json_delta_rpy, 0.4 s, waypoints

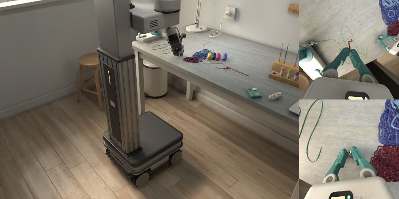R 313 -23 766, 59 31 -74, 47 -88 0, 7. L 372 151 915, 25 -22 -94, -66 -75 0, 0. Camera -835 -1164 1456, 52 66 -54, 78 -63 -3

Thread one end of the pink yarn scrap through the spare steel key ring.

{"right": {"position": {"x": -4.1, "y": -1.9, "z": 2.0}, "rotation": {"roll": 0.1, "pitch": -0.2, "yaw": 0.0}, "grip": 0.12}, "left": {"position": {"x": 0.5, "y": -1.0, "z": 0.3}, "grip": 0.01}}
